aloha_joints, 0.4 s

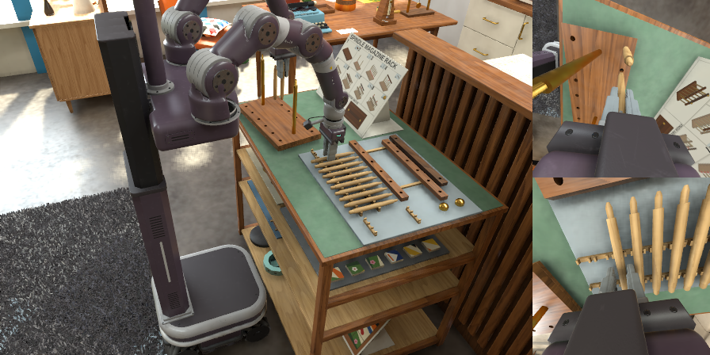R joints -15 57 42 55 0 27 15, 482 -76 40, -1 0 -100, 0 -100 0, 22. L joints 20 39 29 81 1 31 77, 467 333 174, 0 -1 -100, 99 12 0, 14. Torso joints 848. Base. Camera -150 -1159 908, 27 74 -62, 94 -35 -1
[0.344, 0.677, 0.510, 1.411, 0.011, 0.545, 1.340, 0.15, -0.259, 0.990, 0.731, 0.958, 0.005, 0.471, 0.259, 0.23, 0.848, 0.000, 0.000, 0.000]

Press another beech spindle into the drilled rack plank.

[0.347, 0.761, 0.530, 1.364, 0.009, 0.483, 1.338, 0.00, -0.259, 1.037, 0.725, 0.928, 0.006, 0.453, 0.257, 0.23, 0.848, 0.000, 0.000, 0.000]
